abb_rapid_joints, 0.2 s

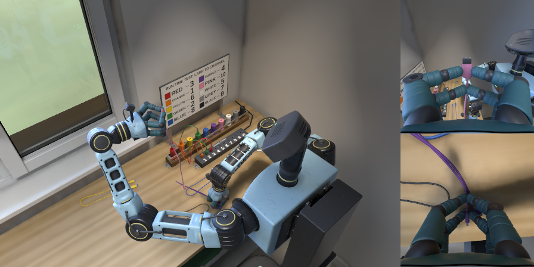R joints 73 11 -99 107 66 -85 -165, 334 41 18, 9 -1 -100, -10 -100 0, 0, tips 18 -6 132, 19 5 133, -19 9 132, -19 -9 132. L joints 74 43 -10 83 142 -92 62, 402 208 595, -17 -99 0, -99 17 0, 10, tips 19 13 108, 19 -14 109, -19 -7 109, -19 6 109. Torso joints 677. Base. Camera -286 624 1294, 56 -44 -70, -64 -77 -2
T_ROB_R: MoveAbsJ [73.2,10.5,-99.2,106.7,65.6,-84.8,-165.3], vmax, fine, tool0;
T_ROB_R: g_MoveTo 0.0;
T_ROB_R: Set_thumb [18.4,-5.7,131.6];
T_ROB_R: Set_index [18.6,5.3,132.7];
T_ROB_R: Set_middle [-18.6,9.2,131.9];
T_ROB_R: Set_ring [-18.6,-9.5,131.5];
T_ROB_L: MoveAbsJ [74.4,42.7,-10.3,82.7,142.0,-92.1,62.1], vmax, fine, tool0;
T_ROB_L: g_MoveTo 10.1;
T_ROB_L: Set_thumb [18.6,12.7,108.3];
T_ROB_L: Set_index [18.6,-13.6,108.6];
T_ROB_L: Set_middle [-18.6,-6.8,108.9];
T_ROB_L: Set_ring [-18.6,6.3,108.9];
Set_torso [677.3];
Set_base [0.0,0.0,0.0];

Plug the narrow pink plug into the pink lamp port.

T_ROB_R: MoveAbsJ [73.2,10.6,-99.2,106.7,65.4,-84.7,-165.2], vmax, fine, tool0;
T_ROB_R: Set_thumb [18.4,9.7,123.3];
T_ROB_R: Set_index [18.6,-18.3,118.9];
T_ROB_R: Set_middle [-18.6,-13.3,120.1];
T_ROB_R: Set_ring [-18.6,12.8,120.3];
T_ROB_L: MoveAbsJ [82.7,41.5,-12.1,76.2,141.5,-94.4,64.8], vmax, fine, tool0;
T_ROB_L: g_MoveTo 0.0;
T_ROB_L: Set_thumb [18.6,10.9,107.9];
T_ROB_L: Set_index [18.6,-10.3,106.9];
T_ROB_L: Set_middle [-18.6,-2.9,106.4];
T_ROB_L: Set_ring [-18.6,2.4,106.4];
Set_base [0.1,0.1,0.0];
